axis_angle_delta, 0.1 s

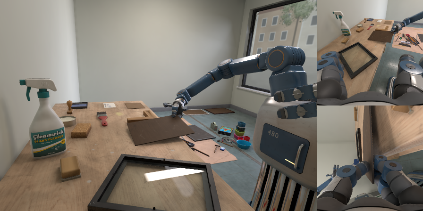R 447 -400 51, 59 74 -32, -20 -25 -95, 0, tips 0 -11 115, 15 10 119, -15 8 119. L 454 210 283, 39 -85 -34, -91 -42 0, 115, tips 0 72 116, 15 -71 117, -15 -71 117. Camera 841 474 357, -32 -91 -25, -95 32 4

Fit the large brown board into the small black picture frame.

right position: 0.1 0.4 4.9; rotation: 0.82 -0.53 -0.22 2.3; thumb: 0.0 1.4 -1.0; index: 0.0 -1.4 -0.9; middle: 0.0 -1.4 -0.9
left position: 0.0 0.0 0.0
